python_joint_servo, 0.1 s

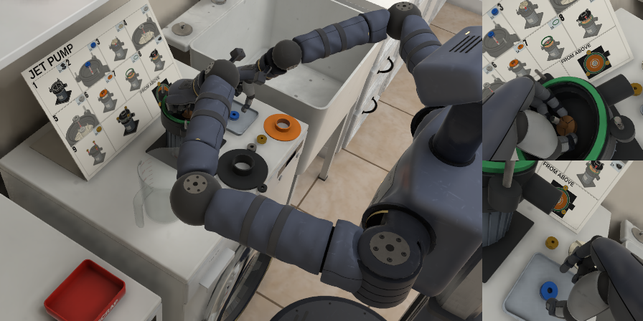R joints 88 57 -101 108 55 -53 66, 576 -229 55, 0 12 -99, 100 0 0, 25, tips 15 19 125, 15 75 126, 7 43 74, -10 41 66, -21 39 59. L joints 85 10 -84 81 51 -77 76, 623 -63 127, 0 -12 -99, -100 0 0, 14, tips 15 -25 124, 15 -65 125, 6 -43 74, -10 -40 65, -21 -39 59. Torso joints 672. Base. Camera 118 760 1059, 26 -61 -75, -87 -49 11
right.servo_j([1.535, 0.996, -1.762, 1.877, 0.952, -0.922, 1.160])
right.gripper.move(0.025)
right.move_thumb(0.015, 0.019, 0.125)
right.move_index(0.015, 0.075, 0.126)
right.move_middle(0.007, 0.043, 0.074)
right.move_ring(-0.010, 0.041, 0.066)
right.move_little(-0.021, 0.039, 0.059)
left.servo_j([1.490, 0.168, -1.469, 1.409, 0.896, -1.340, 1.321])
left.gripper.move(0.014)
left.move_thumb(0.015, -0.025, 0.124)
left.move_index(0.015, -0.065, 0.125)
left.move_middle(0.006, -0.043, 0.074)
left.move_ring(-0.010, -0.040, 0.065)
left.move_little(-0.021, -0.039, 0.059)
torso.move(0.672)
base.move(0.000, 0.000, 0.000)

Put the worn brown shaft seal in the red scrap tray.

left.servo_j([1.489, 0.168, -1.469, 1.409, 0.896, -1.340, 1.321])
left.gripper.move(0.000)
left.move_thumb(0.017, -0.045, 0.119)
left.move_index(0.018, -0.049, 0.120)
left.move_middle(0.006, -0.043, 0.071)
left.move_ring(-0.010, -0.040, 0.063)
left.move_little(-0.020, -0.039, 0.056)
